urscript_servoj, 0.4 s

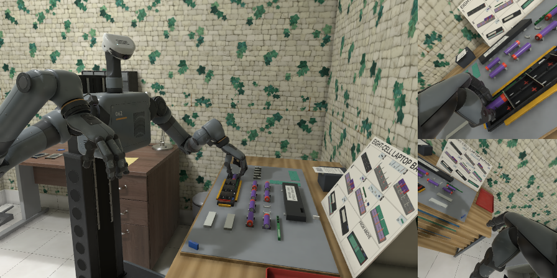R joints -13 66 50 119 -102 96 -172, 399 -404 237, 0 -1 -100, 100 -1 0, 96, tips 17 -13 122, 29 106 123, 6 107 125, -18 107 121. L joints 12 42 -27 131 13 -96 58, 506 219 41, -1 2 -100, -97 -25 0, 18, tips 17 -30 123, 25 -65 124, 6 -65 125, -13 -42 57. Torso joints 601. Base. Camera 922 -881 461, -43 87 -22, 89 45 2
servoj([-0.2262, 1.1569, 0.8792, 2.0819, -1.7799, 1.6703, -3.0064]) # right
rq_move(0) # right
set_thumb([0.017, -0.013, 0.122]) # right
set_index([0.029, 0.106, 0.123]) # right
set_middle([0.006, 0.107, 0.125]) # right
set_ring([-0.018, 0.107, 0.121]) # right
servoj([0.2043, 0.7371, -0.4640, 2.2904, 0.2309, -1.6738, 1.0053]) # left
rq_move(206) # left
set_thumb([0.017, -0.030, 0.123]) # left
set_index([0.025, -0.065, 0.124]) # left
set_middle([0.006, -0.065, 0.125]) # left
set_ring([-0.013, -0.042, 0.057]) # left
set_torso([0.601])
set_base([0.000, 0.000, 0.0000])

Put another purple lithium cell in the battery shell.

servoj([-0.2256, 1.1577, 0.8786, 2.0815, -1.7800, 1.6702, -3.0061]) # right
set_index([0.029, 0.106, 0.124]) # right
servoj([0.2294, 0.7327, -0.4454, 2.3046, 0.2558, -1.7124, 0.9981]) # left
rq_move(193) # left
set_thumb([0.017, -0.028, 0.123]) # left
set_index([0.025, -0.066, 0.124]) # left
set_middle([0.006, -0.068, 0.125]) # left
set_ring([-0.013, -0.040, 0.064]) # left
set_base([0.000, 0.000, -0.0002])
